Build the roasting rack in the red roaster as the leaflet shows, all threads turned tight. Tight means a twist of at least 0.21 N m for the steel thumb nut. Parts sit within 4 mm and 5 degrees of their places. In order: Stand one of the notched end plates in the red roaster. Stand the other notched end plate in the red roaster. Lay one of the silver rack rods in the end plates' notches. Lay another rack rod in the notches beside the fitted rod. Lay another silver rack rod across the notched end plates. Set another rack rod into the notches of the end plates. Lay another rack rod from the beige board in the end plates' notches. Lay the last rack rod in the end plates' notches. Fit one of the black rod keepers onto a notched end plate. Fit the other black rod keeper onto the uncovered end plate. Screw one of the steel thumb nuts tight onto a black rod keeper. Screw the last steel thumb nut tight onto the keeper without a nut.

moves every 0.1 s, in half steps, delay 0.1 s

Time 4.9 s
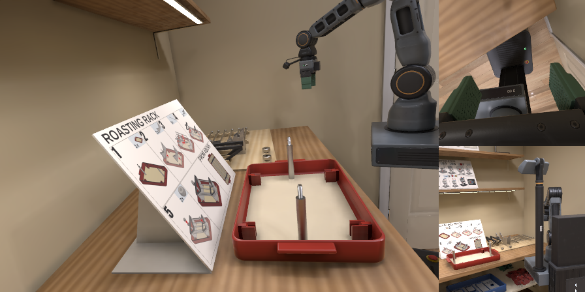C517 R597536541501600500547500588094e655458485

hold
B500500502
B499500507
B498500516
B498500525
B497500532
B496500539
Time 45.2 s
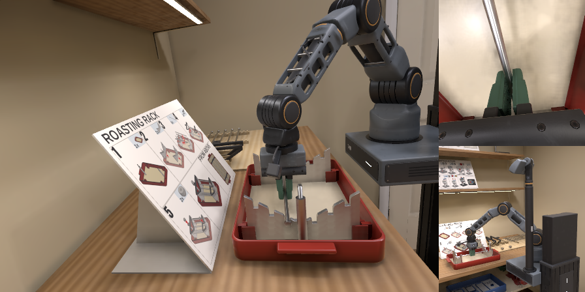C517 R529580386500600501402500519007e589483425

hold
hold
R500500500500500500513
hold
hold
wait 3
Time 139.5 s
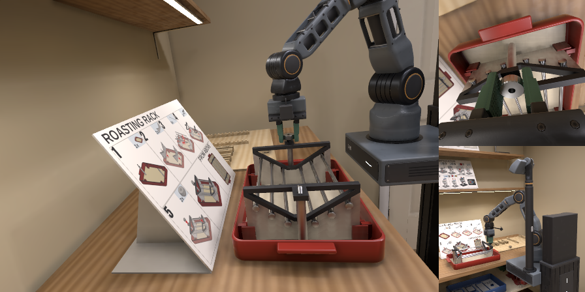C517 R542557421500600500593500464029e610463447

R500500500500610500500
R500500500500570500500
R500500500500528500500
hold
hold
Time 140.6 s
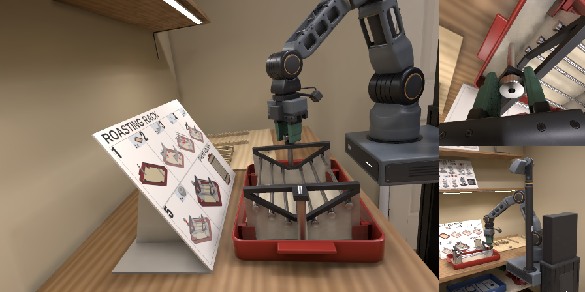C517 R542557421500600500554500416038e610463447

R500500500500492500500
R500500500500456500500
R500500500500418500500
R501500502500398500500
R501500502500392500500
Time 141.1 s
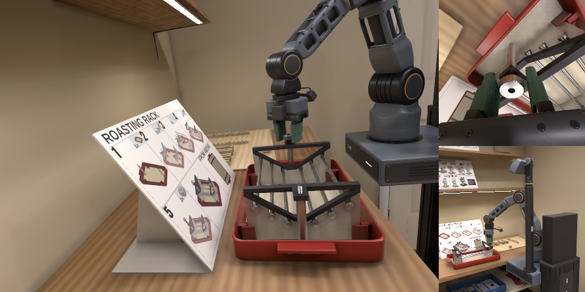C517 R542557421500600500576500435038e610463447

R500498500500392500500
R500498500500392500500
R500500500500392500500
R500500500500392500500
R500500500500392500500
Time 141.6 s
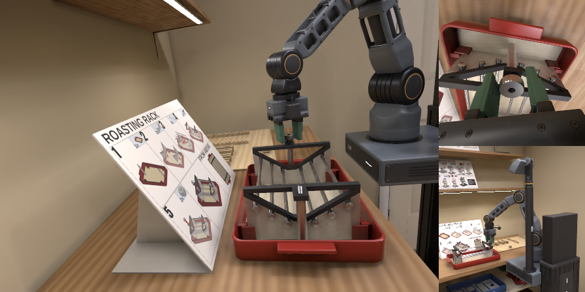C517 R542557421500600500596500526038e610463447

R500500500500392500500
R500500500500392500500
R498500501500392500500
R500500500500392500500
R500500500500392500500
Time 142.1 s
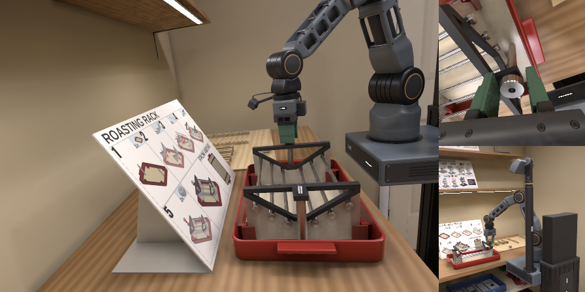C517 R542557421500600500532500595038e610463447

R500500500500392500500
R500500500500392500500
R501500502502392499500
R501500502502392499500
R500500500500392500500
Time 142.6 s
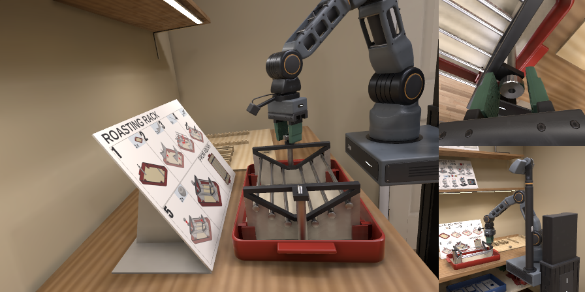C517 R542557421500600500440500580038e610463447

R500500500500392500500
R500500500500392500500
R500500500500390500500
R500500500500392500500
R500500500500392500500
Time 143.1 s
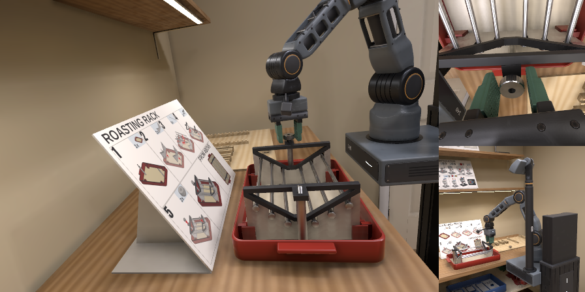C517 R542557421500600501400500495038e610463447

R500500500500392500500
R500500500500392500500
R500500500500392500500
R500500500500398500500
R500500500500436500500
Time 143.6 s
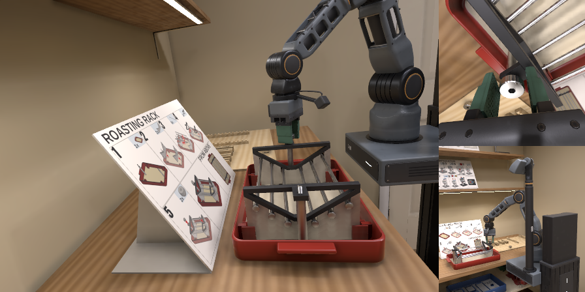C517 R542557421500600501448501415038e610463447

R500500500500474500500
hold
hold
R500500500500502500462
hold
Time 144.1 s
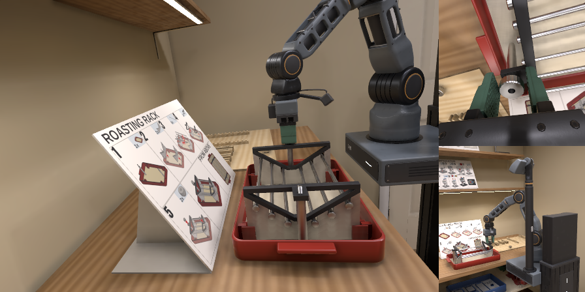C517 R542557421500600501475501403038e610463447

hold
hold
hold
hold
R500498500500508500500
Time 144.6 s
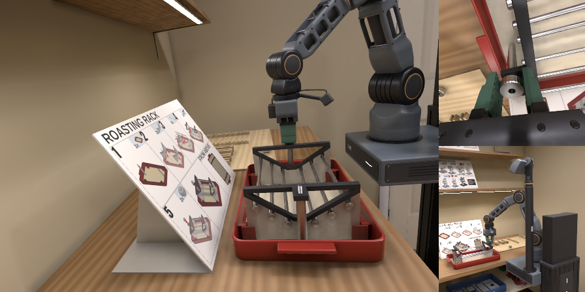C517 R542557421500600501474501403030e610463447

R500500500500546500500
R500500500500588500500
R500500500500612500500
R500500500500616500500
R500500500500616500500
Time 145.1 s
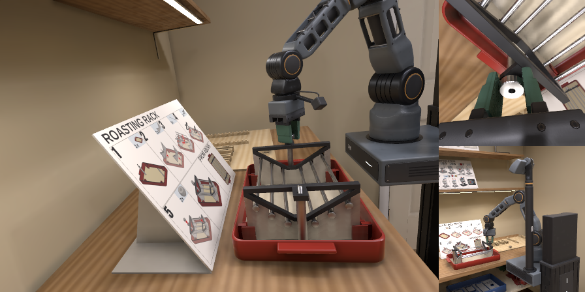C517 R542557421500600501422501437030e610463447

R500500500500616500500
R500500500500616500500
R500500500500616500500
R500500500500616500500
R500500500500618500500
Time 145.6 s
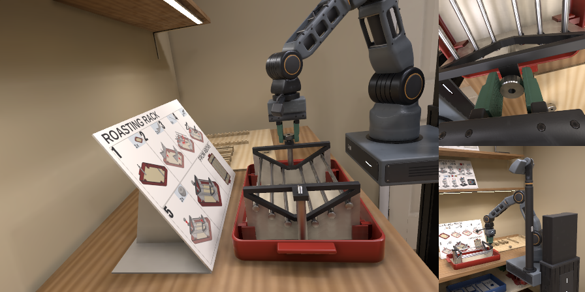C517 R542557421500600500406500535030e610463447

R500500500500618500500
R500500500500616500500
R500500500500616500500
R500500500500616500500
R500500500500616500500
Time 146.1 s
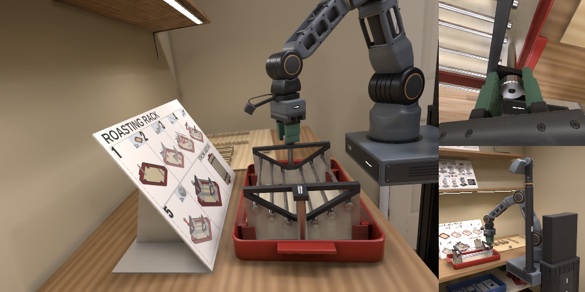C517 R542557421500600500484500599030e610463447

R500500500500616500500
R500500500500616500500
R500500500500618500500
R500500500500618500500
R500500500500616500500
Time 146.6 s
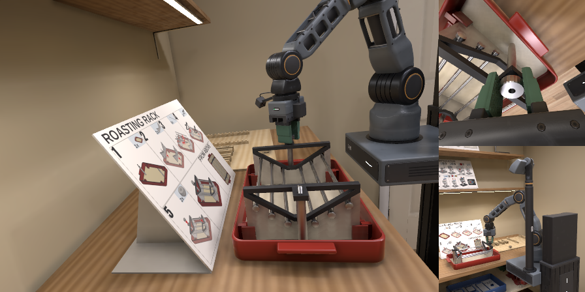C517 R542557421500600500578500563029e610463447

R500500500500616500500
R500500500500616500500
R500500500500616500500
R500500500500616500500
R500500500500618500500
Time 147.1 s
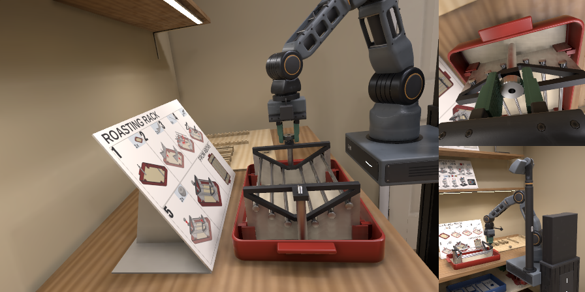C517 R542557421500600500594500465029e610463447

R500500500500610500500
R500500500500570500500
R500500500500528500500
hold
hold
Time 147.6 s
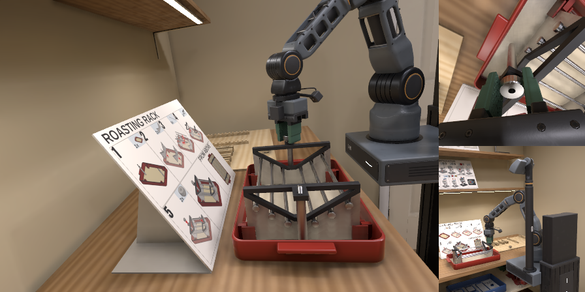C517 R542557421500600500554500416029e610463447

R500500500500498500510
R500500500500498500509
hold
hold
R500500500500492500500
R500500500500454500500
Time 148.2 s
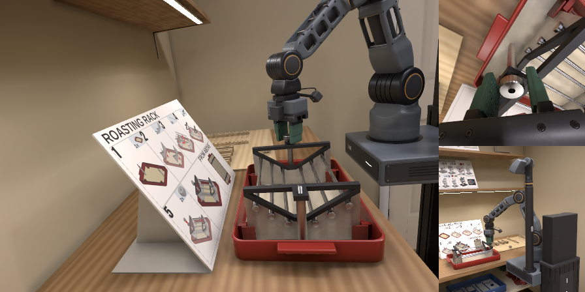C517 R542557421500600500555500417038e610463447

R500500500500412500500
R500500500500390500500
R500498500500384500500
R500498500500384500500
R498500501500384500500
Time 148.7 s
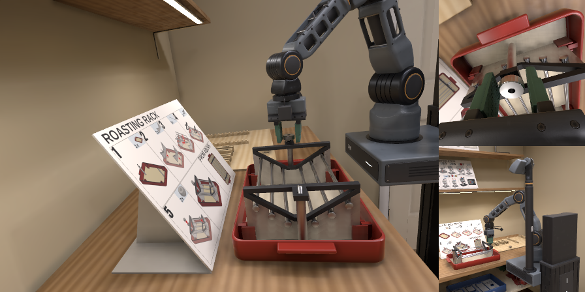C517 R542557421500600500597500475038e610463447

R498500501500384500500
R500500500500382500500
R501500502500384500500
R501500502500384500500
R500500500500384500500
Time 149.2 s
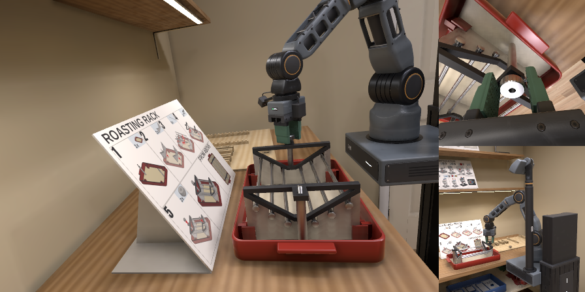C517 R542557421500600500570500571038e610463447

R500500500500382500500
R500500500500384500500
R500500500500384500500
R500500500500384500500
R500500500502384499500
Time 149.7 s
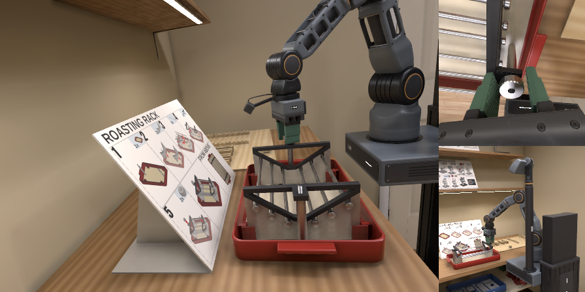C517 R542557421500600500474500596038e610463447

R500500500502384499500
R500500500500384500500
R500500500500384500500
R500500500500384500500
R500500500500382500500
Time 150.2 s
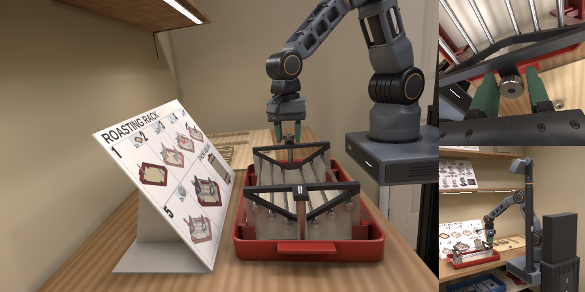C517 R542557421500600501403500526038e610463447

R500500500500382500500
R500500500500384500500
R500500500500384500500
R500500500500384500500
R501500502500392500500
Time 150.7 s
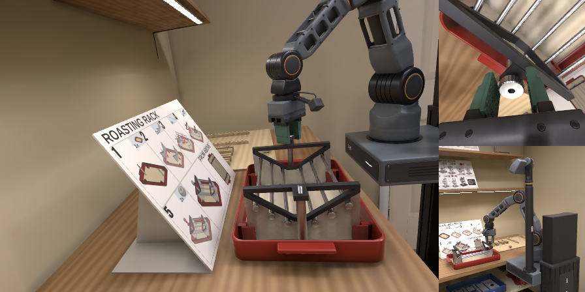C517 R542557421500600501430501429038e610463447

R500498500500430500500
hold
R500500500
hold
R500500500500500500462
hold
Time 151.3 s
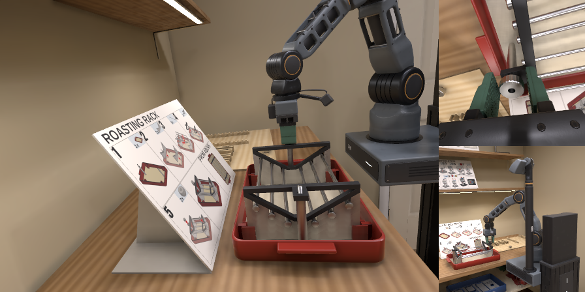C517 R542557421500600501475501403038e610463447

R500500500
hold
hold
hold
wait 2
R500500500500508500500
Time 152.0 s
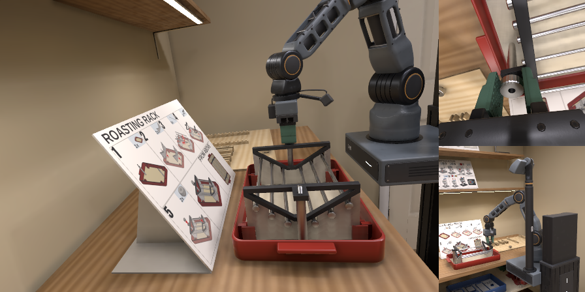C517 R542557421500600501475501403029e610463447

R500500500500546500500
R500500500500590500500
R500500500500612500500
R500500500500616500500
R500500500500616500500
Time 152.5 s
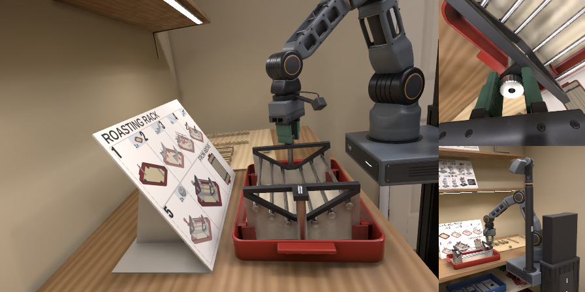C517 R542557421501600501422501437029e610463447

R500500500500616500500
R500500500500616500500
R500500500500616500500
R500500500500616500500
R500500500500616500500
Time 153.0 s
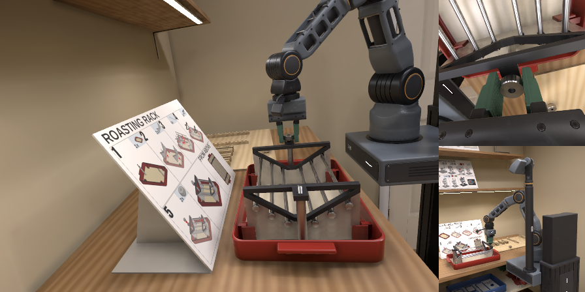C517 R542557421501600500406501535029e610463447

R500500500500616500500
R500500500500618500500
R500500500500618500500
R500500500500616500500
R500500500500616500500
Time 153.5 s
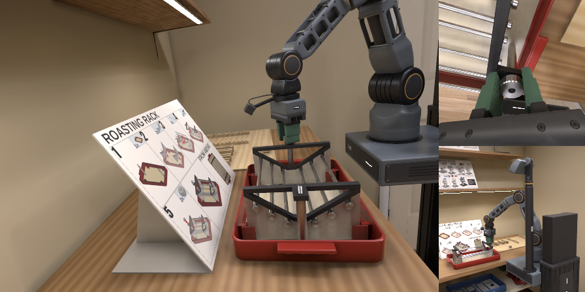C517 R542557421501600500484500599029e610463447

R500500500500616500500
R500500500500616500500
R500500500500616500500
R500500500500616500500
R500500500500618500500
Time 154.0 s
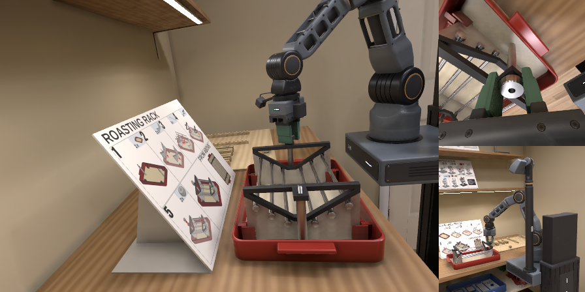C517 R542557421500600500577500563029e610463447

R500500500500618500500
R500500500500616500500
R500500500500616500500
R500500500500616500500
R500500500500616500500
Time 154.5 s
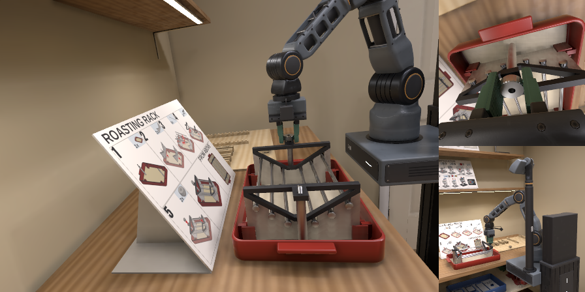C517 R542557421500600500593500464029e610463447

R500500500500608500500
R500500500500570500500
R500500500500528500500
hold
hold
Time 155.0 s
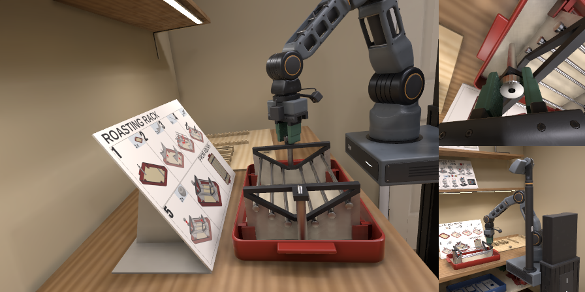C517 R542558421500600501555500416029e610463447

R500500500500500500510
hold
hold
hold
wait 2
R500500500500492500500
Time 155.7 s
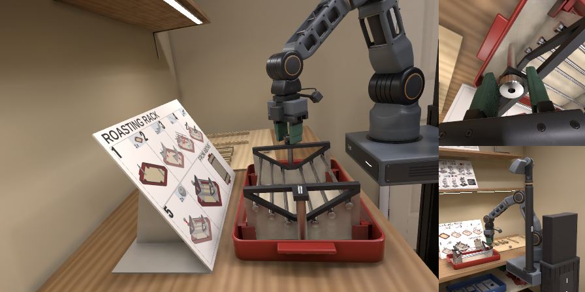C517 R542558421500600501555501416039e610463447

R500500500500456500500
R500500500500416500500
R501500502500396500500
R501500502500392500500
R500500500500392500500
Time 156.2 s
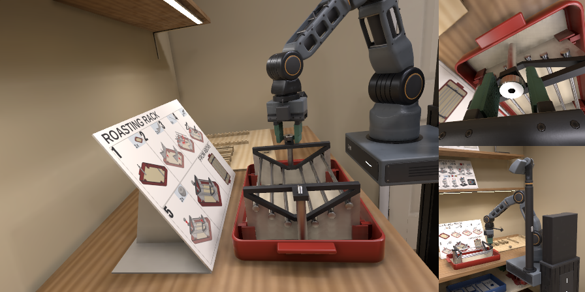C517 R542558421500600500592500461039e610463447

R500500500500390500500
R500500500500390500500
R500498500500390500500
R500498500500392500500
R500500500500392500500
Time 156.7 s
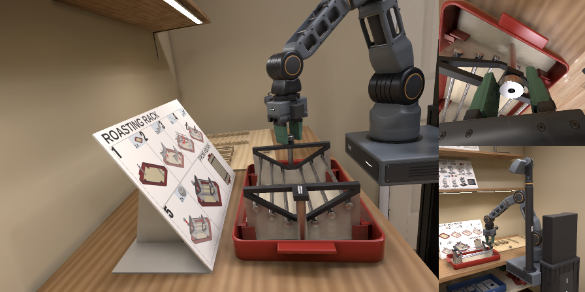C517 R542557421500600500583500555039e610463447

R500500500502390499500
R498500501502390499500
R500500500500390500500
R500500500500392500500
R500500500500392500500
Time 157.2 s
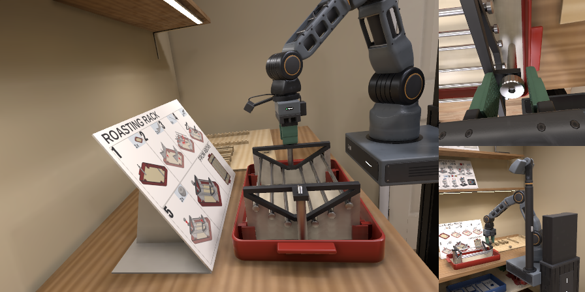C517 R542558421500600500500500600039e610463447

R500500500500390500500
R500500500500390500500
R500500500500390500500
R500500500500392500500
R500500500500392500500
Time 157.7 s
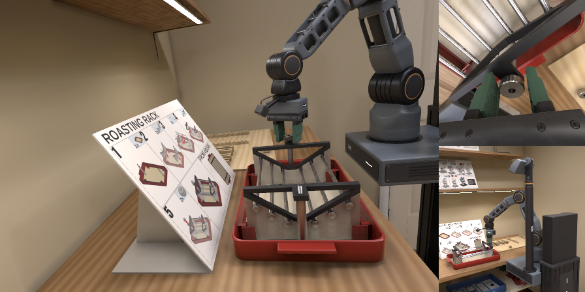C517 R542558421500600500417500555039e610463447

R501500502500390500500
R500500500500390500500
R500500500500392500500
R500500500500392500500
R500500500501390502500
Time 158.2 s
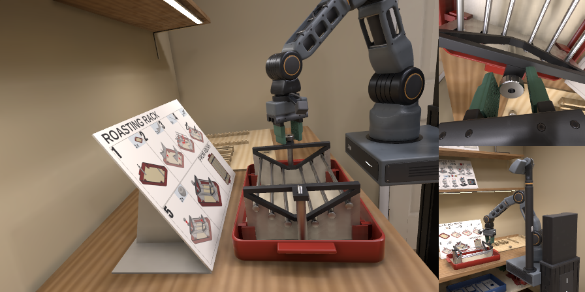C517 R542558421501600500408501462039e610463447

R500500500501398502500
R500500500500434500500
hold
hold
hold
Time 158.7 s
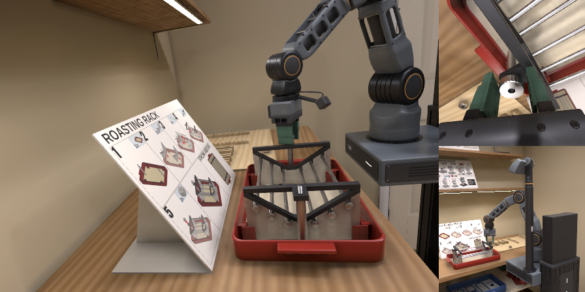C517 R542558421500600500445500417039e610463447

R500500500500500500462
hold
hold
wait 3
R500498500500508500500
R500498500500546500500
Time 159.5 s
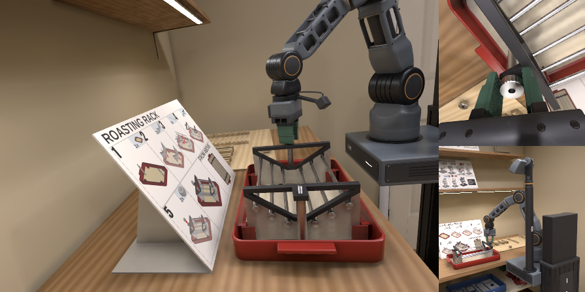C517 R542558421500600500445501417030e609463447

R500498500500588500500
R500500500500612500500
R500500500500616500500
R500500500500616500500
R500500500500616500500
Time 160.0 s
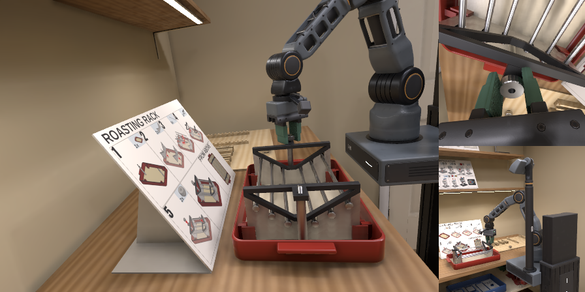C517 R542558421500600500403500475029e610463447

R500500500500616500500
R500500500500616500500
R500500500500616500500
R500500500500616500500
R500500500500616500500
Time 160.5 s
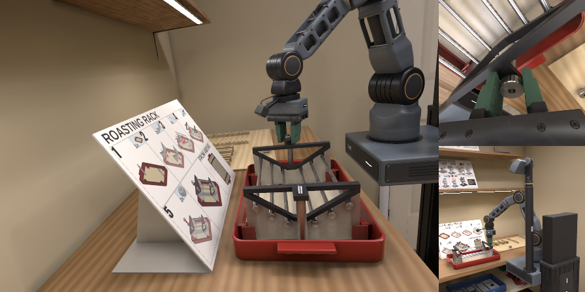C517 R542558421500600500430500571029e610463447

R500498500500616500500
R500498500500616500500
R500498500500616500500
R500498500500616500500
R500498500500616500500
